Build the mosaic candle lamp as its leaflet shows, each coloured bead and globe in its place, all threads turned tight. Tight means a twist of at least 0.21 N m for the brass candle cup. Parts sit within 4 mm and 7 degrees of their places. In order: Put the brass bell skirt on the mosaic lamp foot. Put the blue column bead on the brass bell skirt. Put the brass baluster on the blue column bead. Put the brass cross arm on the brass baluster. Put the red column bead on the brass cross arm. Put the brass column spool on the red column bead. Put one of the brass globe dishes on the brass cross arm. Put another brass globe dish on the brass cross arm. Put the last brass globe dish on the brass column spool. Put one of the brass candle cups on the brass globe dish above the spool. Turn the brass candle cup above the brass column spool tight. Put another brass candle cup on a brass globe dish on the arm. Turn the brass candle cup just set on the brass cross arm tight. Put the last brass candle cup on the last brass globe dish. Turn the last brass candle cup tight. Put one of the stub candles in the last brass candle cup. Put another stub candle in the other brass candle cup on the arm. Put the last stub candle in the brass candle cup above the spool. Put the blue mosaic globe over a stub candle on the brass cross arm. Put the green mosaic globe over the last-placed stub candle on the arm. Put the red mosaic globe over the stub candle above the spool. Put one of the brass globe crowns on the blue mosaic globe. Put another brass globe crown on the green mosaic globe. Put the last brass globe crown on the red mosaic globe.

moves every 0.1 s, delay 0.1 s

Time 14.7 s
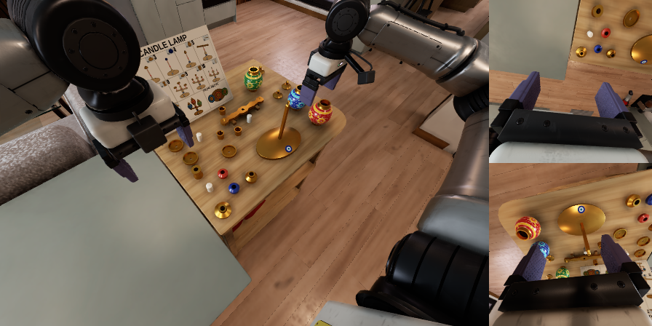C557 R551583360500600500425500434094e621555321 L464565295500600500575500566094e415532231

hold
L498500498500499500500
L495501494500497500500
L488503487500493500500
L480504480500490500500
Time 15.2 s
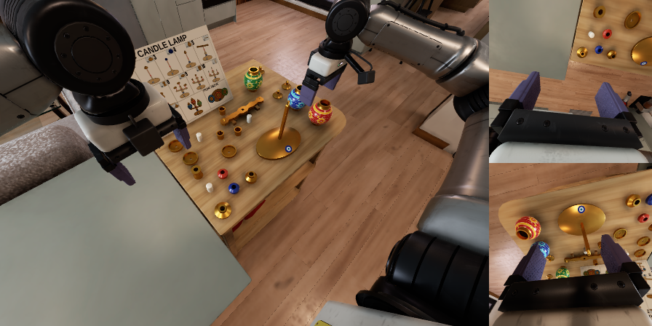C557 R551583360500600500425500434094e621555321 L462566292500600500571500570094e412532228

L473505473500486500500
L469506469500484500500
L467507467500483500500
L466507466499482500500e476502459
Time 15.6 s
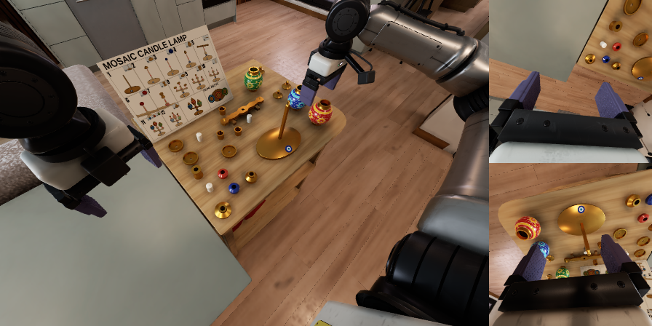C557 R551583360500600500425500434094e621555321 L449568279500600501554500584094e401534214

L466506466499482500500e479501458
L466506466500482500500e480504457
L467507466500482500500e482507457
L467507466499482500500e484508456
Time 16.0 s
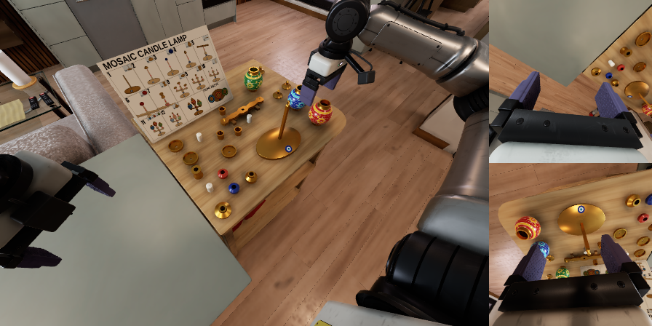C557 R551583360500600500425500434094e621555321 L436571267500600501532499595094e394535200

L467507466499483500500e487508456
L466506466500483500500
L466507466500482500500
L467507466500482500500
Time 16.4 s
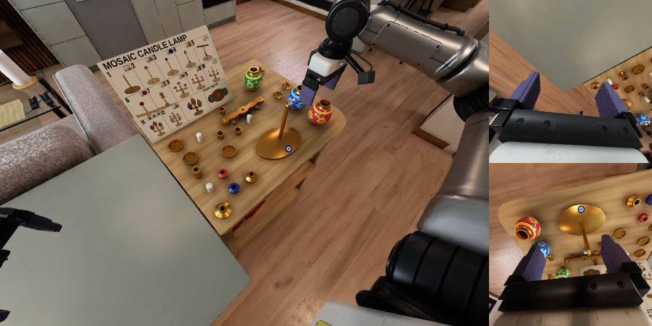C557 R551583360500600500425500434094e621555321 L420574250500600500503500600094e387540176

L467507467500482500500
L467506466499482500500
L469506468499484500500
L472506472500486501500e503508466
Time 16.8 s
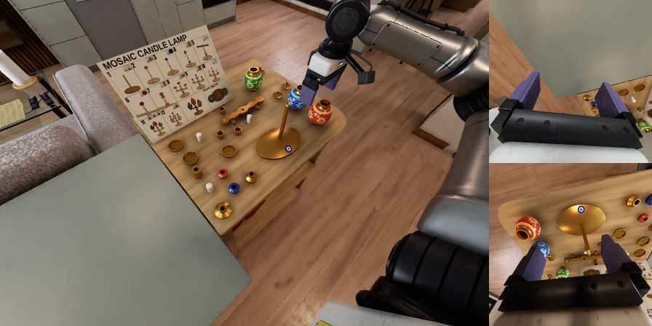C557 R551583360500600500425500434094e621555321 L406577236500600500477500597094e386546158

L479505479500489501500e503506475
L486502486500492500500
L493501493
L497500498
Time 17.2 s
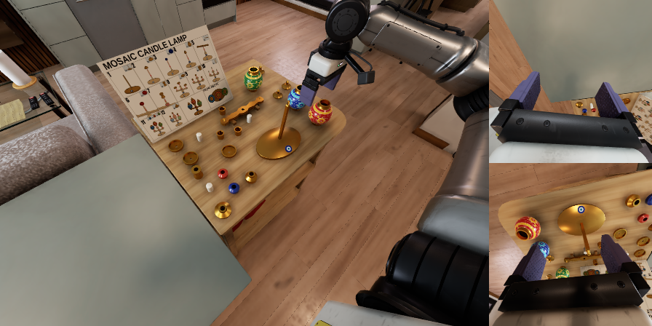C557 R551584360500600500425500434094e621555321 L399579229500600500465500594094e387548150

hold
hold
hold
R500498500 L500498500
R500494500e500494500 L500494500e500493501
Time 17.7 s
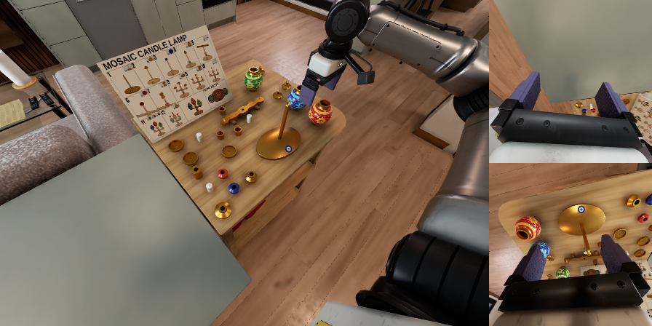C557 R551583360500600500425500434094e621555321 L399578229500600500466500594094e387548150

R500487500e500487500 L500488500e500486501
R500481500e500481500 L500482501e500480501
R500477500e500478500 L500477500e500478501
R500472500e499475500 L500472500e500475501
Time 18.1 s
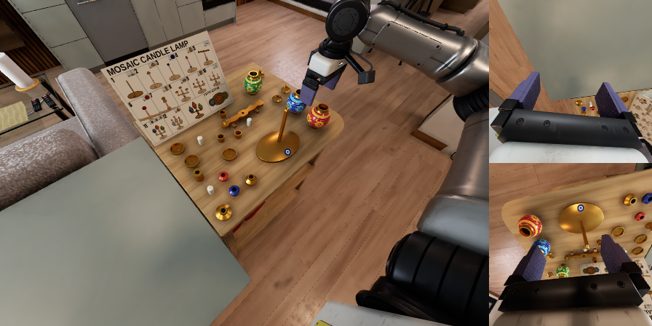C558 R552582360500600500425500434094e622554322 L400577229500600500466500594094e388547150

R500472500e499475500 L500472500e500475501
R500475500e500476500 L500475500e500476501
R500477500e500477500 L500477500e500477501
R500478500e500477500 L500478500e500477501
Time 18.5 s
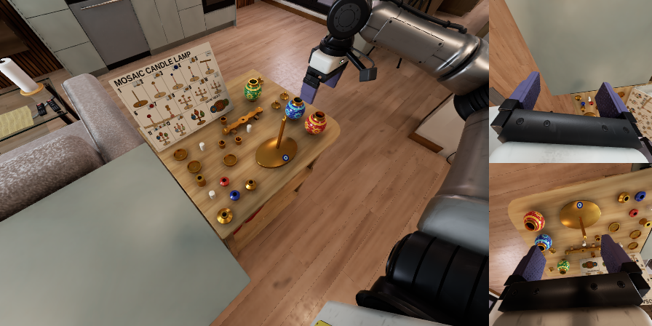C557 R553579363500600500425500434094e623552325 L401575232500600500466500594094e389545153

R500477500e500477500 L500477500e500477501
R500478500e500477500 L500478500e500477500
R500478500e500477500 L500478500e500477500
R500477500e500477500 L500477500e500477500
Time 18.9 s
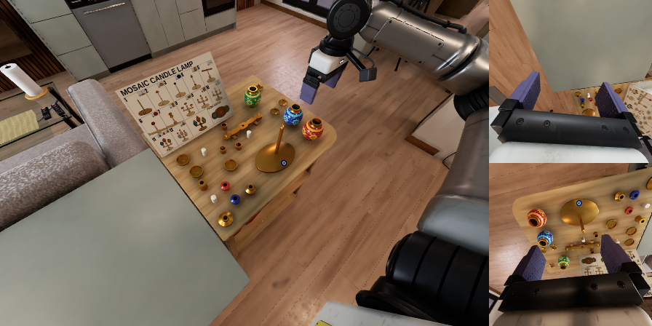C558 R553579360500600500425500434094e622551320 L400574229500600500466500594094e388544150

R500477500e500477500 L500477500e500477500
R500477500e500477500 L500477500e500477501
R500479500e500478500 L500479500e500478500
R500484500e501480500 L500484500e500480500
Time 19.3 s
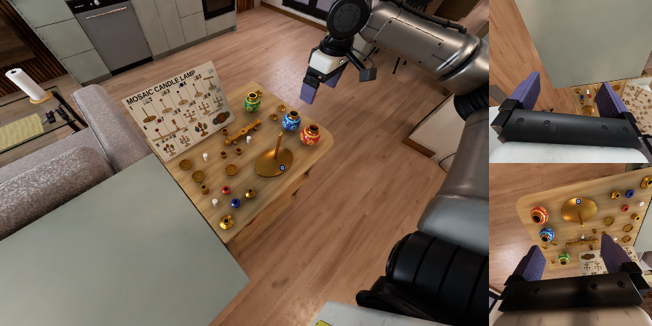C558 R549581361500600500424500435094e618554321 L395576231500600500467500594094e382548152

R500491500e501487500 L500491500e500486500
hold
L500499499500499500500
R500499500
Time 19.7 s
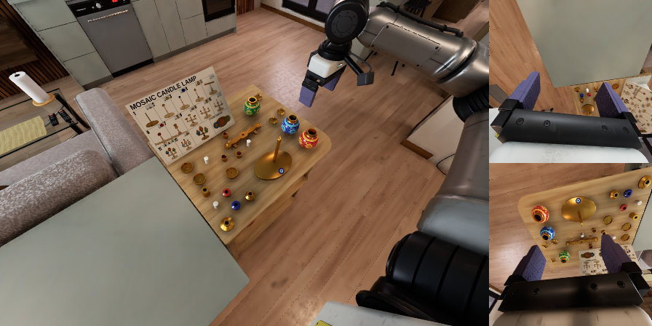C557 R552587363500600500425500434094e622558324 L400582232500600500465500594094e388551153

L500499500500500500500
hold
B500499501
B500492508
B500479520
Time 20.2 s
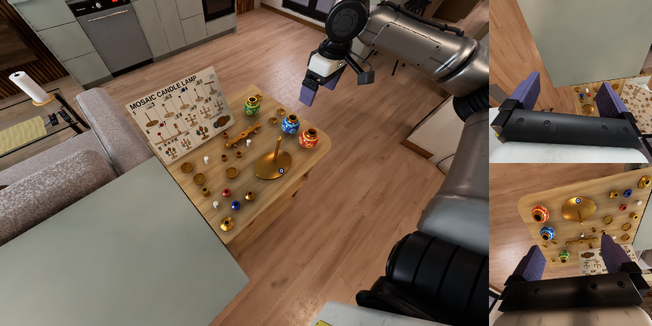C557 R552586364500600500425500434094e622557326 L400581232500600500465500594094e389551153

B500466533
B499455544
B497446552
B494440558
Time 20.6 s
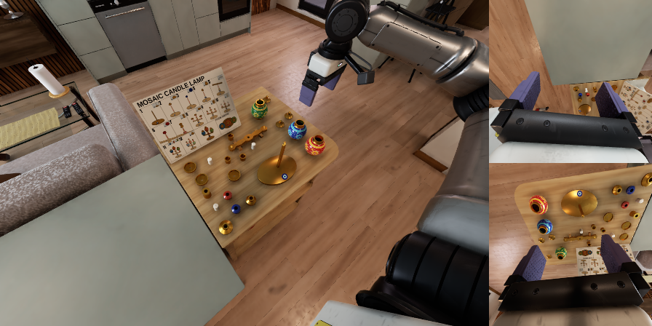C558 R552582362500600500427500432094e623553324 L403577227500600500463500593094e392546148

B491436561
B489437562
B487440559
B485447554
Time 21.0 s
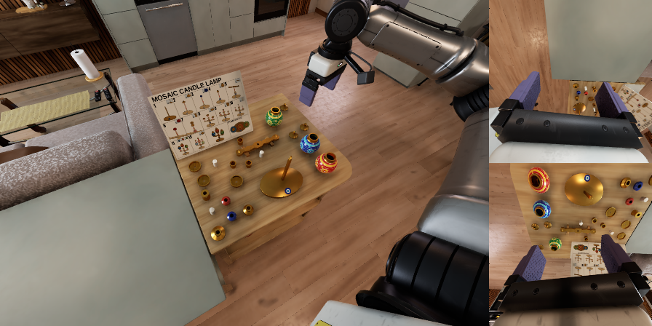C557 R548583367500600500428500430094e619554335 L402578229500600500461500592094e397548147

B486456545
B488467535
B491478524
B496490512
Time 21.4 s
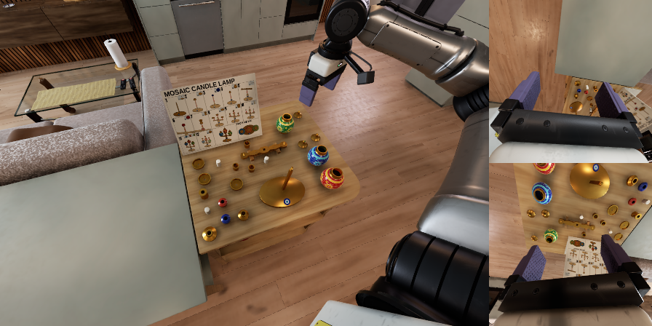C557 R550583364500600500426500433094e620555327 L400579230500600500464500593094e390548150

hold
hold
hold
hold
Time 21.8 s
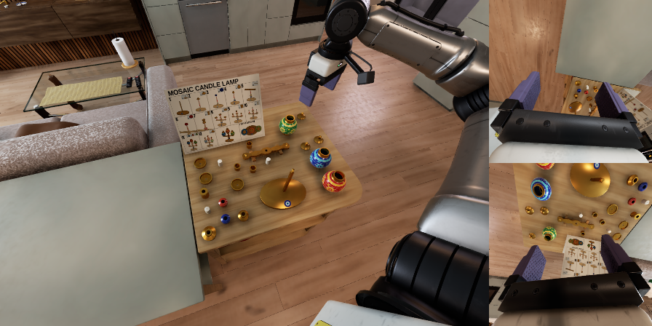C557 R550583362500600500426500433094e620555323 L399578229500600500464500593094e388548150

hold
hold
hold
R499500500
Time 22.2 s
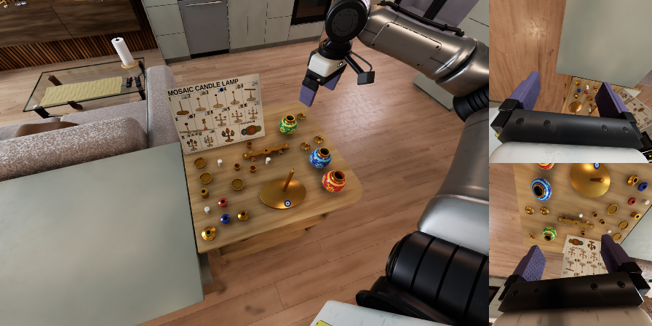C557 R550583362500600500426500433094e620555323 L399578229500600500464500593094e388548150

R497500499500501500500
R492500498499502499500
R487501498499502498500
R482502497499503498500e487493508
